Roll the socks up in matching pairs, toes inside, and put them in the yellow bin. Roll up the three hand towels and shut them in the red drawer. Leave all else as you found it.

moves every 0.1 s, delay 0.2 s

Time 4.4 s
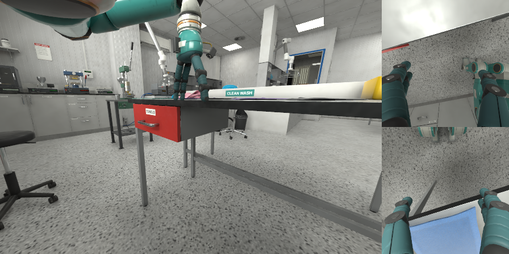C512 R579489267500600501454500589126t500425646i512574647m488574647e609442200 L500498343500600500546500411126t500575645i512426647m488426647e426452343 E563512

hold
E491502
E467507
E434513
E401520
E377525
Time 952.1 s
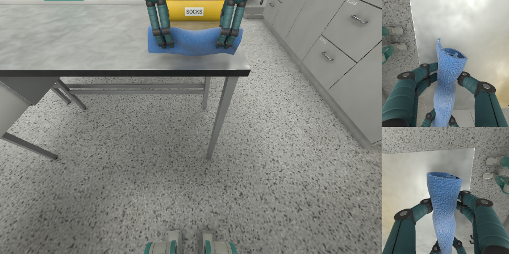C556 R523542353490599507499506400022t500478645i512518646m488518647e568457292 L484543354510599507501493600023t500522646i512482646m488482647e439458293 E500556

R499487489e508485497 L498488489
R499491490e507488498 L499490490499500500500
R499494492 L499493492
hold
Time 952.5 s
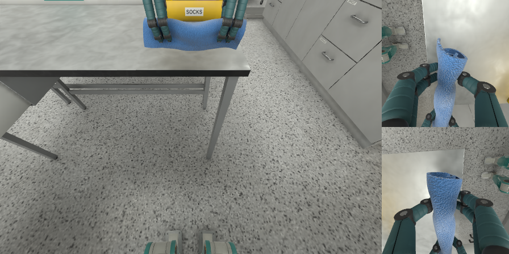C556 R522536349490599507499507400022t500478645i512518646m488518647e571450291 L484537351510599507501493600023t500522646i512482646m488482647e434451292 E500556

hold
R500499500
L500500499
hold
L500500500
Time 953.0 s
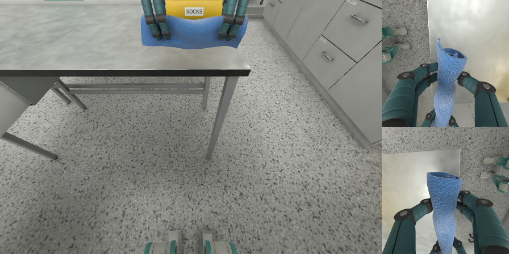C556 R522534347490599506499506400022t500478645i512518646m488518647e573447291 L483535349510599506500494600023t500522646i512482646m488482647e432449292 E500556

hold
hold
B500501500
B500503500
B500505500
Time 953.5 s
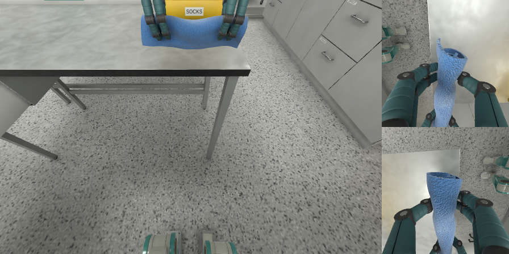C556 R522534347490599506499506400022t500478645i512518646m488518647e573447291 L483535348510599506500494600023t500522646i512482646m488482647e432449292 E500556

B500507500
B500509500
B500510500
B500512500
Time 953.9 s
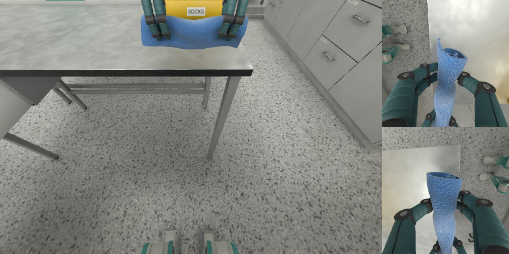C556 R522534347490599506499506400022t500478645i512518646m488518647e573447291 L483535348510599506500494600023t500522646i512482646m488482647e432449292 E500556

B500513500
B500515500
B500516500
B500518500
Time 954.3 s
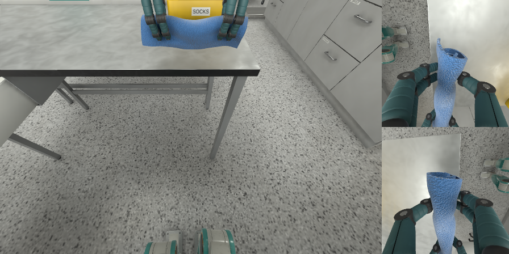C556 R522534347490599506499506400022t500478645i512518646m488518647e573447291 L483535348510599506500494600023t500522646i512482646m488482647e433449292 E500556

B500520500
B500521500
B500522500
B500524500
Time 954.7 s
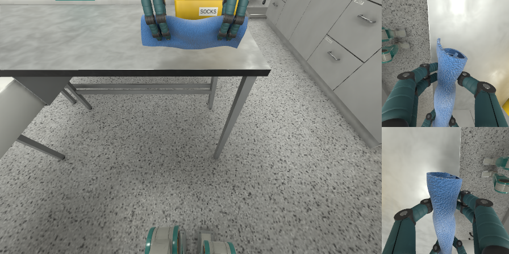C556 R522534347490599506499506400022t500478645i512518646m488518647e574447291 L483535348510599506500494600023t500522646i512482646m488482647e433449292 E500556

B500525501
B500526501
B500528500
B500529500
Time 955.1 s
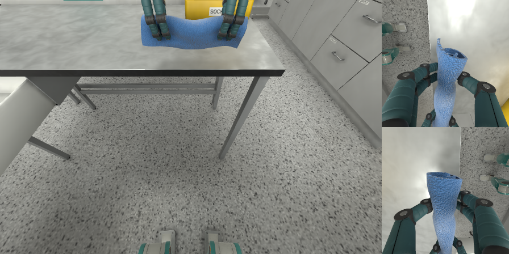C556 R522534347490599506499506400022t500478645i512518646m488518647e572447291 L483535348510599506500494600023t500522646i512482646m488482647e432449292 E500556

B500530500
B500531500
B500532500
B500534500
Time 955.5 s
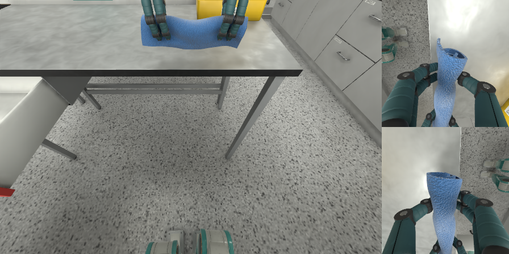C556 R522534347490599506499506400022t500478645i512518646m488518647e574447291 L483535348510599506500494600023t500522646i512482646m488482647e434449292 E500556

B500534500
B500535500
B500536500
B500537500
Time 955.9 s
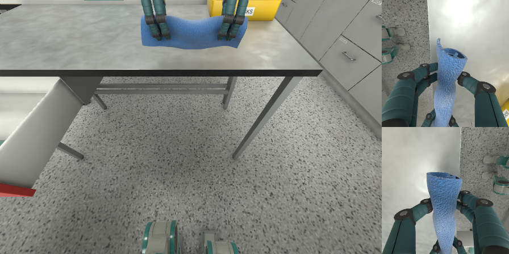C556 R522534347490599506499506400022t500478645i512518646m488518647e574447291 L483535348510599506500494600023t500522646i512482646m488482647e434449292 E500556

B500538501
B500538501
B500539500
B500539500
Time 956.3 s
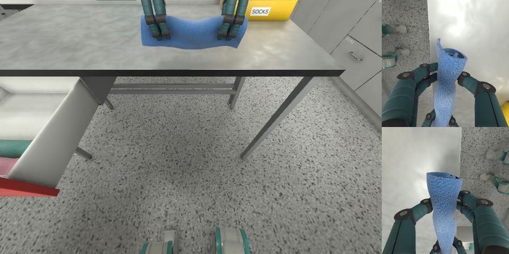C556 R522534347490599506499506400022t500478645i512518646m488518647e575447291 L483535348510599506500494600023t500522646i512482646m488482647e434449292 E500556

B500539500
B500540500
B500540500
B500540500
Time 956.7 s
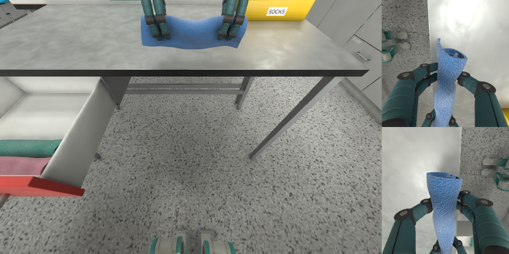C556 R522534347490599506499506400022t500478645i512518646m488518647e575447291 L483535348510599506500494600023t500522646i512482646m488482647e434449292 E500556

B500541500
B500541500
B500540501
B500541501
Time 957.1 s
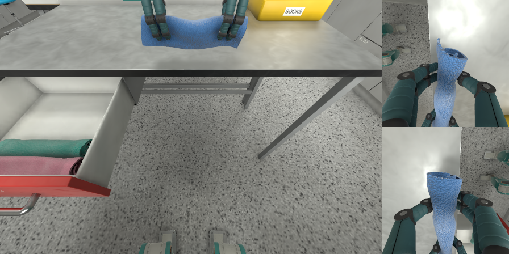C556 R522534347490599506499506400022t500478645i512518646m488518647e575447291 L483535348510599506500494600023t500522646i512482646m488482647e434449292 E500556

B500541500
B500540500
B500540500
B500540500
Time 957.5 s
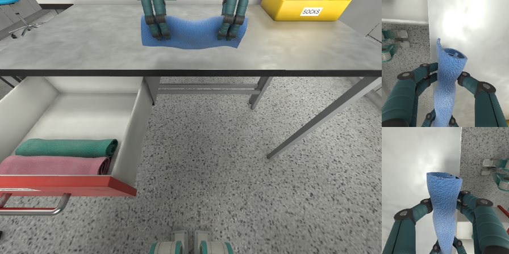C556 R522534347490599506499506400022t500478645i512518646m488518647e573447291 L483535348510599506500494600023t500522646i512482646m488482647e432449292 E500556

B500540500
B500539500
B500539500
B500538500
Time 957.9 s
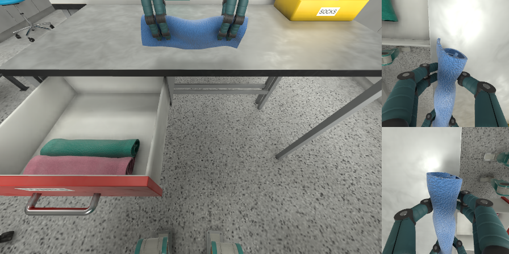C556 R522534347490599506499506400022t500478645i512518646m488518647e575447291 L483535348510599506500494600023t500522646i512482646m488482647e434449292 E500556

B500537501
B500536501
B500535500
B500535500
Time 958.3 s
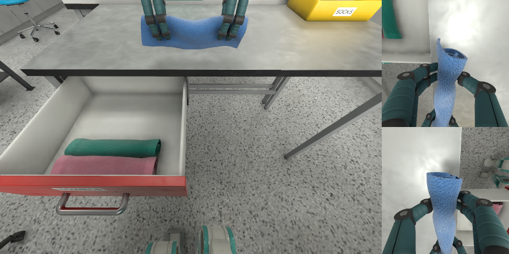C556 R522534347490599506499506400022t500478645i512518646m488518647e575447291 L483535348510599506500494600023t500522646i512482646m488482647e434449292 E500556

B500533500
B500533500
B500532500
B500530500
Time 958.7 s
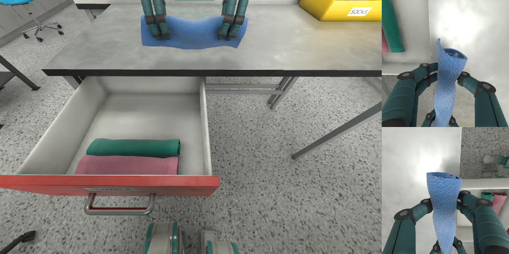C556 R522534347490599506499506400022t500478645i512518646m488518647e574447291 L483535348510599506500494600023t500522646i512482646m488482647e434449292 E500556

B500529500
B500529500
B500527500
B500526500
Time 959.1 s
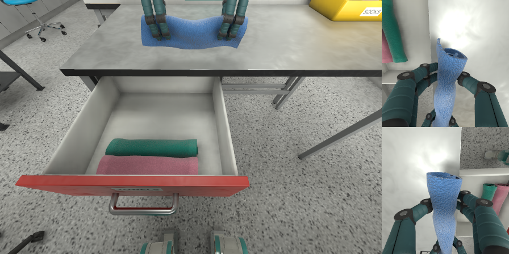C556 R522534347490599506499506400022t500478645i512518646m488518647e574447291 L483535348510599506500494600023t500522646i512482646m488482647e434449292 E500556

B500524501
B500523501
B500521500
B500520500
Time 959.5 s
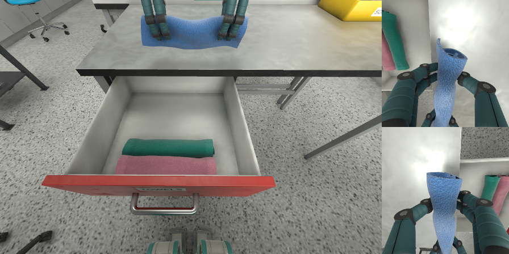C556 R522534347490599506499506400022t500478645i512518646m488518647e574447291 L483535348511599506500494600023t500522646i512482646m488482647e433449292 E500556

B500519500
B500517500
B500515500
B500514500
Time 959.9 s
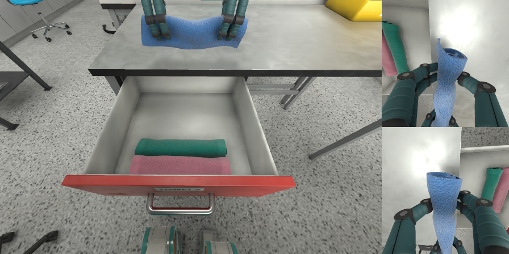C556 R522534347490599506499506400022t500478645i512518646m488518647e573447291 L483535348510599506500494600023t500522646i512482646m488482647e433449292 E500556

B500513500
B500511500
B500509500
B500507500
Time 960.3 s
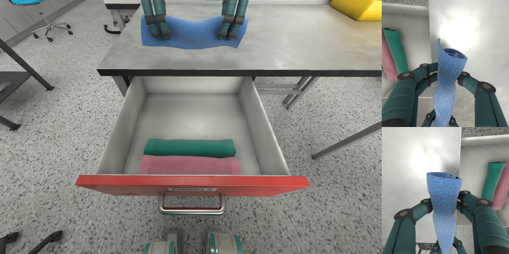C556 R522534347490599506499506400022t500478645i512518646m488518647e573447291 L483535348510599506500494600023t500522646i512482646m488482647e433449292 E500556

B500505500
B500504500
hold
hold
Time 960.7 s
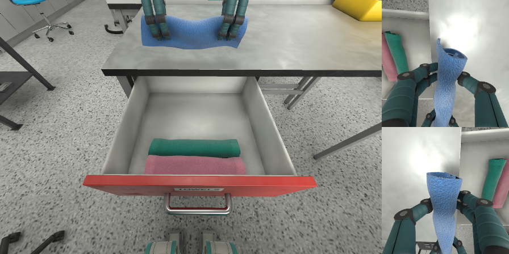C556 R522534347490599506499506400022t500478645i512518646m488518647e573447291 L483535348510599506500494600023t500522646i512482646m488482647e432449292 E500556

hold
R501499486 L501499486
R500498473 L501498472
R500497469500500500500 L500497468499500500500
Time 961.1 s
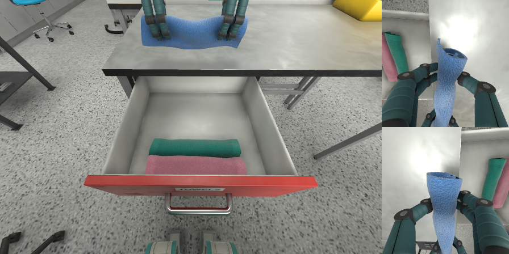C556 R522534346490599506499506400022t500478645i512518646m488518647e572447291 L483535348510599506500494600023t500522646i512482646m488482647e432449292 E500556

R501499470e511485495 L500499469e489485495
R501503470499500500500e509486495 L501502471499501500500e492486496
R501505472499500500500e508490496 L502505471
R501512471498500500500e506496498 L501512471498500500500
